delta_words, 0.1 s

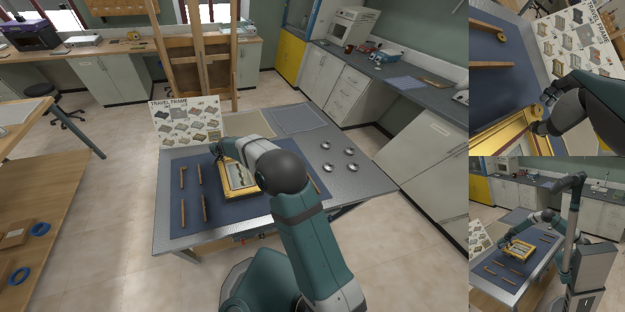R -86 674 543, 16 97 16, -66 -1 75, 40, tips 16 14 125, 24 69 125, 7 69 125. Base. Head 36 51. Camera 776, 0 78 63, 100 0 0

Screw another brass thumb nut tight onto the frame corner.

R down 10 near 1 ccw 1 tipright 1 close 5t500507499i500499499m500500499 B500500500 E501500
